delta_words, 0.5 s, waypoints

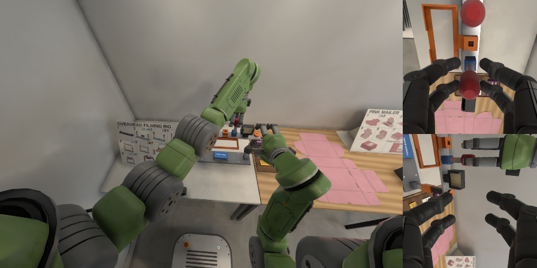R 224 418 333, 6 50 86, 1 -87 50, 45, tips 18 -31 147, 18 31 147, -18 31 147, -18 -30 147. L 160 508 498, -1 100 0, 6 0 100, 25, tips 18 20 146, 18 -20 147, -18 -21 146, -18 21 146. Base. Camera 1668, 0 77 64, 100 0 0

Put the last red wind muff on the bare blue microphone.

R right 0 tipaway 0 open 1t500501500i500500500m500500500r500500500 L down 6t500500500i500500500m500510497r500491497 B500500500
